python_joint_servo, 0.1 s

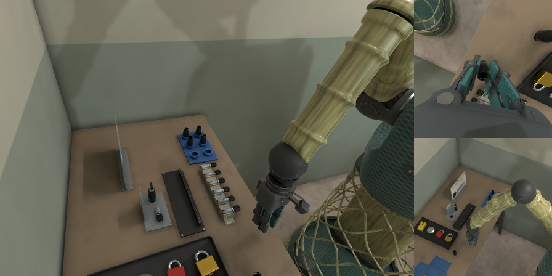R joints 148 -6 2 119 10 -28 89, 637 -173 71, 0 0 -100, 100 -5 0, 21. Torso joints 543. Base. Camera 1059 39 676, -51 -60 -61, -80 59 9
arm.servo_j([2.576, -0.113, 0.026, 2.082, 0.169, -0.496, 1.550])
arm.gripper.move(0.021)
torso.move(0.543)
base.move(0.000, 0.000, 0.000)

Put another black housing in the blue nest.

arm.servo_j([2.606, -0.059, -0.043, 2.130, 0.150, -0.483, 1.511])
arm.gripper.move(0.000)
